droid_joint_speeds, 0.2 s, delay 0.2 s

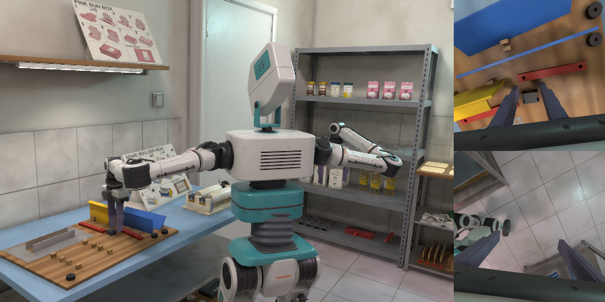R joints -58 68 84 135 99 -115 25, 220 -439 171, 0 0 -100, 0 -100 0, 128. L joints 99 119 -105 110 -96 85 111, 212 584 40, 0 0 -100, -87 -49 0, 46. Torso joints 379. Base. Camera -1252 620 635, 93 -32 -19, -32 -95 3

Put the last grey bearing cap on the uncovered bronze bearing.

[0.00, 0.00, 0.00, 0.00, 0.00, 0.00, 0.00, 0.00, 0.00, 0.00, 0.00, 0.00, 0.00, 0.00, 0.00, 0.64, 0.000, 0.000, 0.000, 0.00]
